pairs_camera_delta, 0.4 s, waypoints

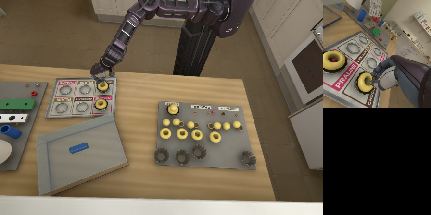R -312 -139 835, -7 48 87, -100 -3 -7, 8, tips 12 28 105, 21 46 106, 5 49 105, -8 35 50, -18 34 45. Base. Camera 770, 7 -48 -87

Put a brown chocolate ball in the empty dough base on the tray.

position x=-3 y=+8 z=+12 grip=-8 thumb thumb_x=+1 thumb_y=+6 thumb_z=-2 index index_x=-1 index_y=-3 index_z=-1 middle middle_x=+0 middle_y=-4 middle_z=-2 ring ring_x=+0 ring_y=+0 ring_z=+0 little little_x=+0 little_y=+0 little_z=+1 | base forward=+0 left=+0 turn_left=+0.0
